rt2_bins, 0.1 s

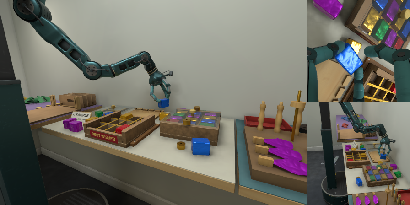R 388 -492 123, -21 -49 -85, -96 -4 26, 45, tips 0 -36 152, 17 10 148, -32 19 153. Base. Camera -318 -777 261, 87 44 -21, 44 -90 -4

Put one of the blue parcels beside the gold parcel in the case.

0 110 137 131 129 128 139 202 128 128 128 128 128 128 128 128 128 128 128 128
